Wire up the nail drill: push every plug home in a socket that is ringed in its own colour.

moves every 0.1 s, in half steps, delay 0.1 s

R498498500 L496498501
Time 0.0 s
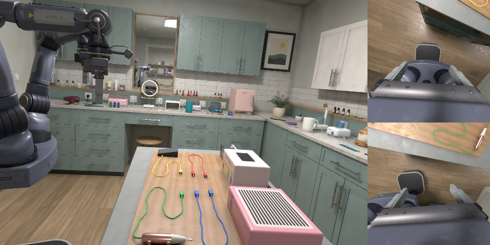C511 R435524432500600500534500406110e358468418 L391515515500600500534500406110e326466558

B503498497
B510492490
B519484481
B529475471
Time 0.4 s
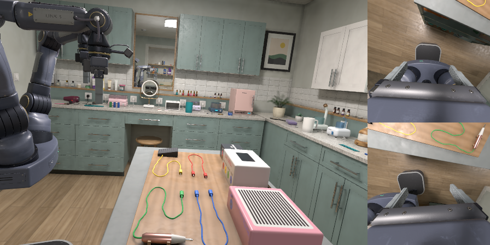C511 R437523430500600500532500405110e359468417 L393514513500600500532500405110e329466557

L505502497 B536468463
B542463457
B547459452
B550456449
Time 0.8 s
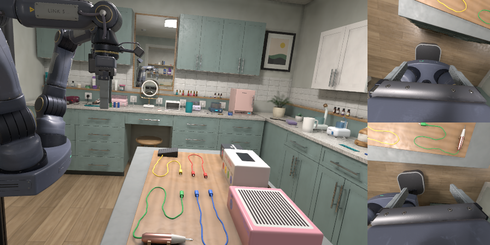C511 R449524409500600500521500402110e370468406 L416514496500600500521500402110e353466549

B549456449
B546459452
B543462456
B538467461
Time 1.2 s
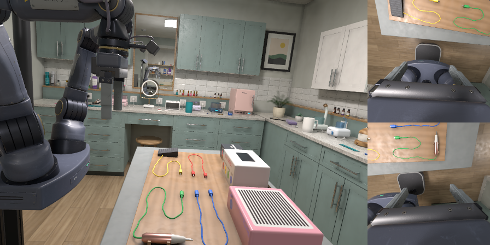C511 R462524379500600500507500400110e383468389 L442515470500600500507500400110e388466532

B532473467
B522481477
L495498505 B513489487
hold
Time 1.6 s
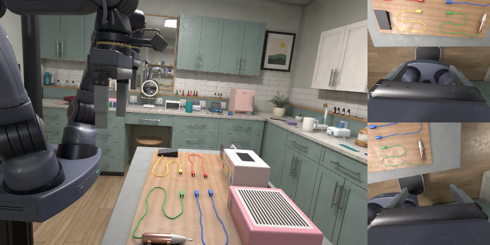C511 R467524361500600500498500400110e389468377 L455515454500600500498500400110e408466519

hold
hold
hold
hold
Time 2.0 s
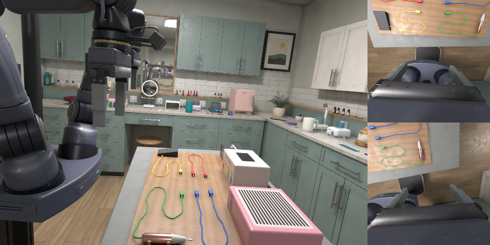C511 R466524361500600500498500400110e390468376 L454514454500600500498500400110e410466518

hold
R497498503
hold
hold
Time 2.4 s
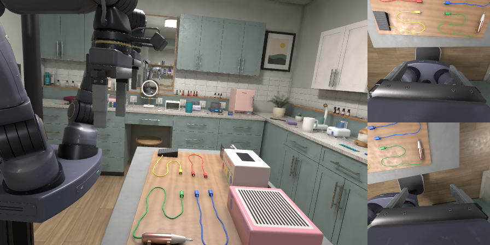C511 R467524361500600500498500400110e390468375 L455515454500600500498500400110e410466517

hold
L520518507500512498460
L545540514499526496460
L573562521499540496460
L587574526499550494460
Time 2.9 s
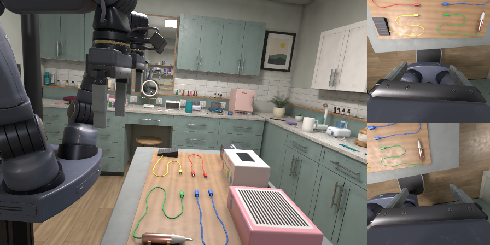C511 R467524361500600500498500400110e390468375 L459518455501600500489500401104e411466517

L593580527499554494460
L597584528498556492460
L597584526496556493463
L595582526494556493500
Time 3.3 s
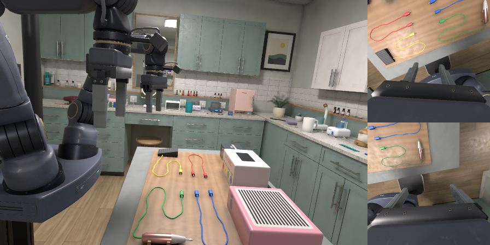C511 R467524361500600500498500400110e390468375 L479535460504600498453500412047e421468516

L597584526494556493500
L597582526494556493500
L594580525495554495500
L594580525495554495500
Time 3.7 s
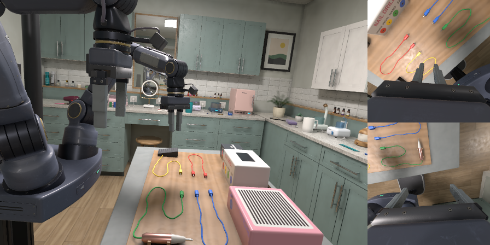C511 R467524361500600500498500400110e390468375 L500553465506600492422499437024e435475515

L596584524495556495500
L594582525493556496500
L588580524493552498500
L579578520493546498500
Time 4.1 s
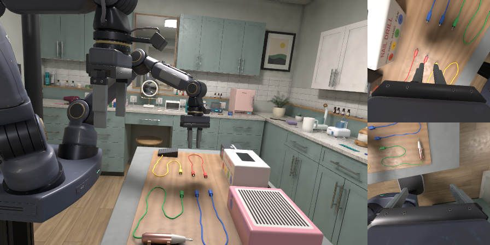C511 R467524361500600500498500400110e390468375 L519570470503599486404499473024e453489516

L552566510495532497500
L525550502498516499500
L508528498500506498500
L501512498
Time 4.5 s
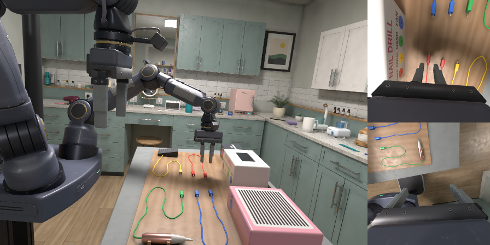C511 R467524361500600500498500400110e390468376 L531585473500598482400499496024e464503516

hold
hold
hold
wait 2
L496496501
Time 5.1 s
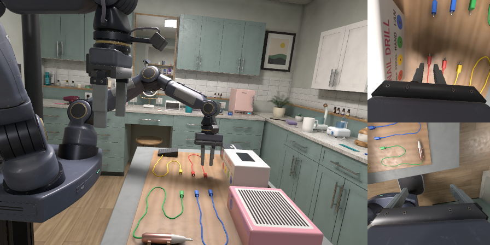C511 R467524361500600500498500400110e390468376 L532587473500598483400500497024e465504516

hold
hold
hold
L495522497
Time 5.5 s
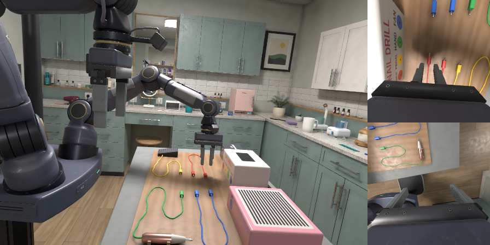C511 R467524361500600500498500400110e390468376 L532586473501598483400500497024e464503516

L494544493
L494550491
L496542493
L497526497
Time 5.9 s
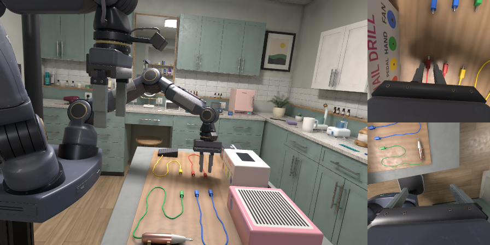C511 R467524361500600500498500400110e390468376 L531595471500598483400500497024e466506515

L498510500
L498500500
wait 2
L500500500
L502502500
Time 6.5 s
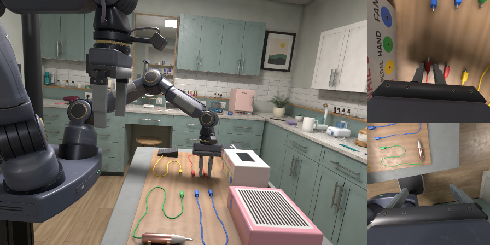C511 R467524361500600500498500400110e390468376 L531597471501598483400500497024e467508515

hold
hold
hold
L498498500500500500476
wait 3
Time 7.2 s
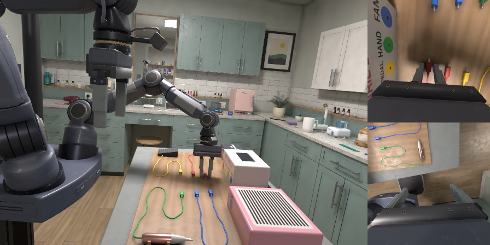C511 R467524361500600500498500400110e390468376 L531598471500598483400500497024e468508515

hold
hold
L499484506
L499460513500496500500
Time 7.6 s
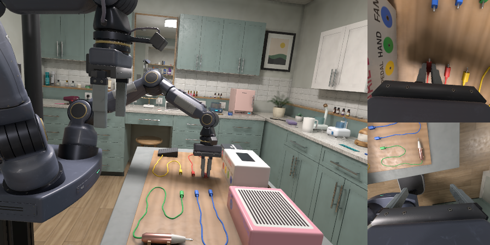C511 R467524361500600500498500400110e390468376 L531598471500598483400500497011e468508515

L506442532500478500500
L512438559500452500500
L520444582500430500500
L521456587500424500500
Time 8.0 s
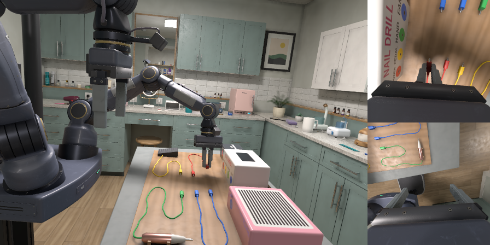C511 R467524361500600500498500400110e390468376 L533588477503598483402500480011e464503517

L524468589500422500500
L524478593500422498500
L523488595500422498500
L521496596500422500500
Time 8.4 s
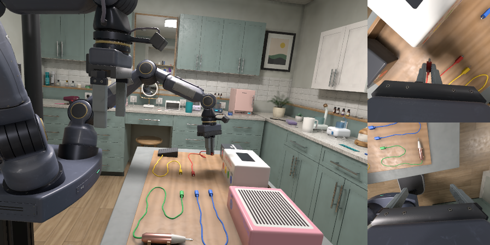C511 R467524361500600500498500400110e390468376 L538581496512598487428500430011e459497522

L523502595500424500500
L522504589502428500500
L519514580502434500500
L519528563500448498500
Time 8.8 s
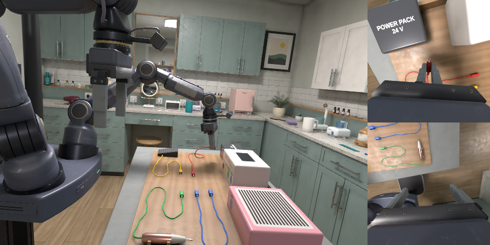C511 R467524361500600500498500400110e390468376 L543581516517598496475500403011e459498523

L519540545500466498500
L515542519500486500500
L510532506500496500500
L506514501
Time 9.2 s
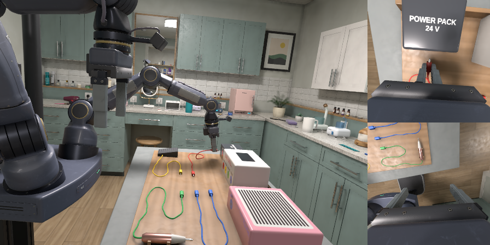C511 R467524361500600500498500400110e390468376 L547588525518598500502500400011e463503524

L504500499
hold
L500498500
hold
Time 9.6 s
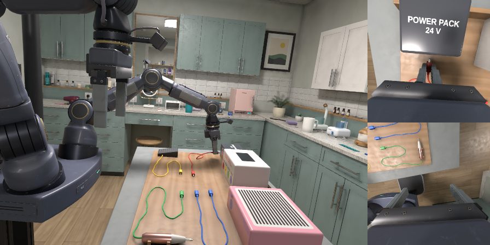C511 R467524361500600500498500400110e390468376 L549590525518598500502500400011e464505523

hold
hold
L502498500500498500500
L506498501500498502500
L508500500
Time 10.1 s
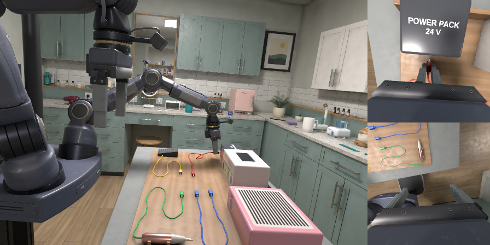C511 R467524361500600500498500400110e390468376 L549590525518598500503500400011e464506523

L508500500
L508498500
L508498500
L506498501
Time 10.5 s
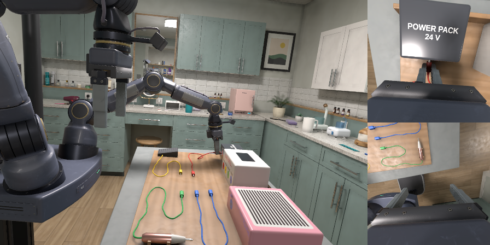C511 R467524361500600500498500400110e390468376 L551590525517598500503500400011e466509522

L506498501
L511498502
L515498503
L517498502
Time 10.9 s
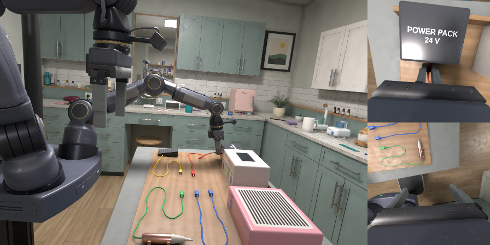C511 R467524361500600500498500400110e390468376 L553590525516599500503500400011e467511522

L521498503
L525498502
L523498503
L523498503
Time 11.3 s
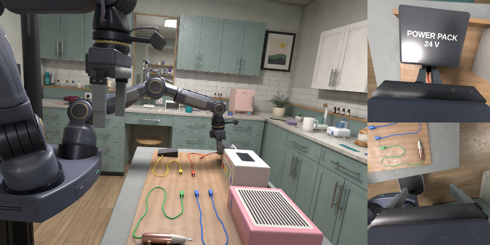C511 R466524361500600500498500400110e390468375 L554590525515599500503500400011e469515521

hold
hold
L511498502
L500498502
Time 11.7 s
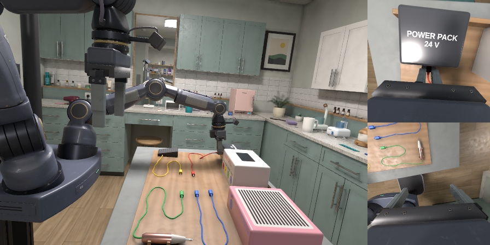C511 R466524361500600500498500400110e390468375 L554590525514599500503500400011e470517521

L496498501
hold
L498498500
hold
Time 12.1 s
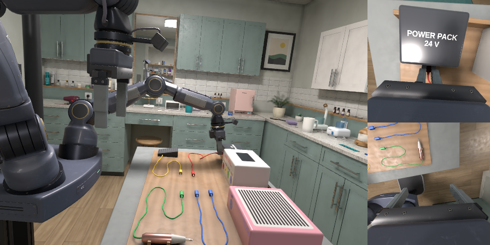C511 R467524361500600500498500400110e390468375 L554590525517599500503500400011e468513522

hold
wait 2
L498498500500500500512
hold
hold
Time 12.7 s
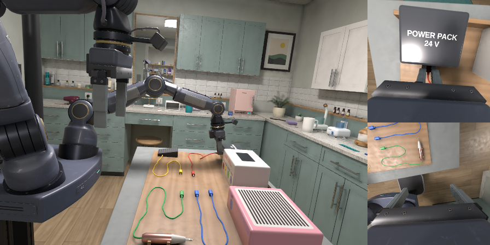C511 R467524361500600500498500400110e390468376 L554590525517599500503500400011e468512522

hold
hold
hold
L496494501
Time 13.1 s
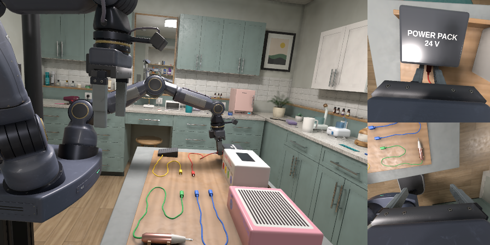C511 R467524361500600500498500400110e390468376 L554590525517599500503500400023e468512522

L487470497500502500500
L476448487500510500500
L459448456500538500500
L445470425501564504500
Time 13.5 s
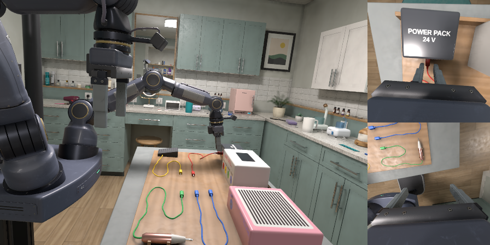C511 R467524361500600500498500400110e390468376 L551583523517599500497500400023e466508522

L437486408501578504500
L436494404501584506500
L436496406503584505500e482478502
L436498404503586503500e487484499
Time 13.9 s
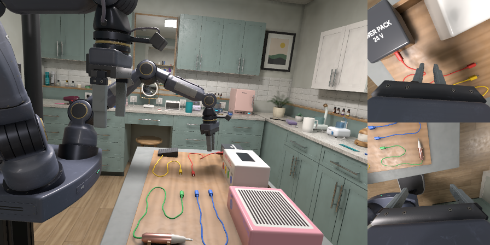C511 R467524361500600500498500400110e390468375 L538581504512599492443500418023e459497522

L436500406503584503500
L436498406503584503500
L440500414503578503500
L446506420502572501500
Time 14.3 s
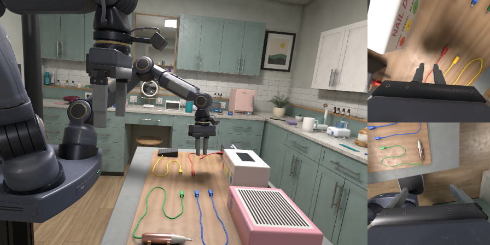C511 R467524361500600500498500400110e390468375 L525581485504599490406500466023e456494520

L462520445502550501500
L477530466502528500500
L491526488500510500500
L495512497
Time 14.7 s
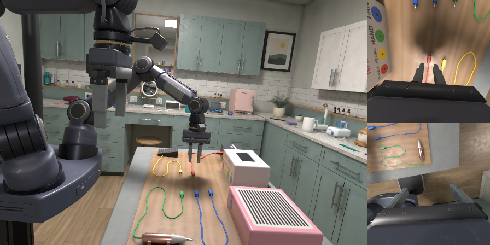C511 R467524361500600500498500400110e390468375 L519585474501600492400500497023e457494517

L498502500500500500500
hold
L499498502
hold
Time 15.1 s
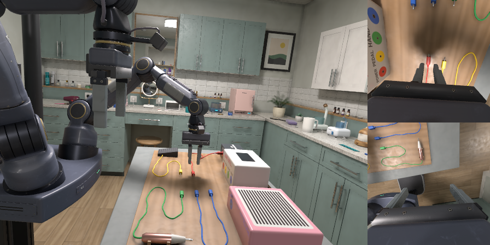C511 R467524361500600500498500400110e390468375 L518586474500600492400500498023e458495517

hold
hold
L498522500
L500546498
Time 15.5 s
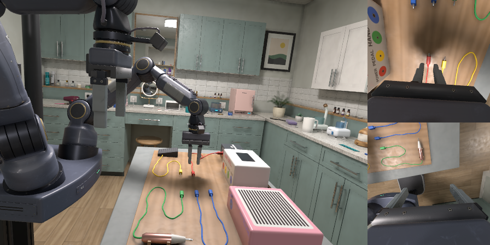C511 R467524361500600500498500400110e390468375 L519586474500600492400500497023e458495517

L500556498
L500544498
L498526499
L498510499
